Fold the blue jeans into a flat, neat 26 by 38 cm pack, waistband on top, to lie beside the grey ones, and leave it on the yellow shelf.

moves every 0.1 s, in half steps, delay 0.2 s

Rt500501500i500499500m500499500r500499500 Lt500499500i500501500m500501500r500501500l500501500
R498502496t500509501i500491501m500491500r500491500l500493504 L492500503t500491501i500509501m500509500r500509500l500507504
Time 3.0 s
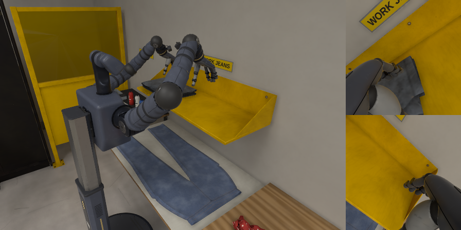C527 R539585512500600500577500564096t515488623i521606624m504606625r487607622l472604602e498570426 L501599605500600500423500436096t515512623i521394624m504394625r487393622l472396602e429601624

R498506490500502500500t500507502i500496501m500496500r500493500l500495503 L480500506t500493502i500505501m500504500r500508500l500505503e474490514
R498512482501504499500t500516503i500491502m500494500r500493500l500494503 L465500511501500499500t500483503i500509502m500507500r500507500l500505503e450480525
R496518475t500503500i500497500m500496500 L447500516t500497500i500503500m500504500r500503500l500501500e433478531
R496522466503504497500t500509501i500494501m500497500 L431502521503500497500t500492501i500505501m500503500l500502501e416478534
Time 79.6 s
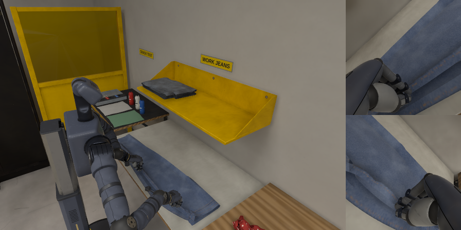C527 R503758475509599512561485578000t515542625i522552626m504550625r487550622l473552609e458682382 L445759550513599508416516449000t514459625i521448626m504450626r488449622l472448609e381714606

R485508489504500496500 L487508491504500496500
R491506492503500497500t501504499i500497499 L491506495503500497500
L496504499
R499502499
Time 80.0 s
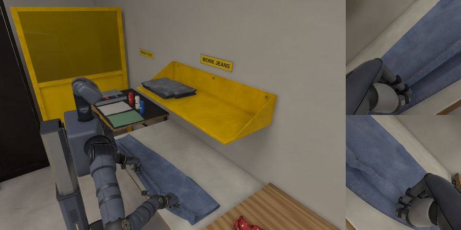C527 R500760472512598516560480577000t515542625i521552626m504550625r487551622l473553610e453682379 L442761548518598511416521449000t514460625i521451625m504450626r488449622l472447609e378716603

Ri499497499
hold
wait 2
Lt501497499
hold
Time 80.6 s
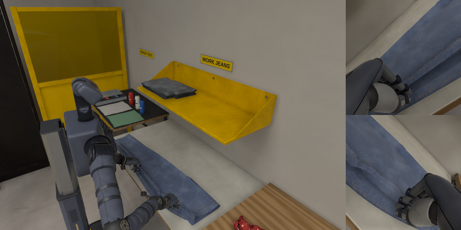C527 R500761472512598516560479577000t515542625i521552626m504550626r487551622l473553610e452682379 L442761548518598511416521449000t514460625i521451625m504450626r488449622l472447609e378716603

hold
hold
Lt501496499
hold
Ri500497499
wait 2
Lt501497499
Rt500503498i500498499
hold
Ri500497499m500499499
Rt501505499
Rt501505499
Ri499497499 Li501496501
R501496501t501499500i500502500m500504501r500505500l499504500 L500498500t500502499i501494501m500495500r499495500l499495501
R503492503t500485501i501515502m499518503r499516501l498513501 L501494501t500514500i502484502m500486500r499484501l499488501
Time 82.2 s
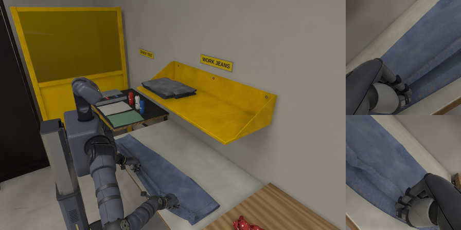C527 R500761472512598516560479577000t514543624i522552626m504550625r487551622l473553610e452682379 L442761548518598511416521449000t514460625i521451625m504450626r488449622l472447609e378716603

R506488505499500501500t501477500i500525500m499525500r500521501l499522500 L506488503499500501500t500524500i501473501m500476500r500479501l499479501
R509484508497500503500t500476500i499520500m501520500r500520500l500518500 L509484505497500503500t501522500i500476499m501482500r501480500l501481500
R510482510497500503500i499513498m501511498r501512499 L510484507497500503500m501487500r501488499e513490509
R510484510496500502500m501505500r500507499l501508499 L512484508499500504500i499494499m500493500r500493499l502492498
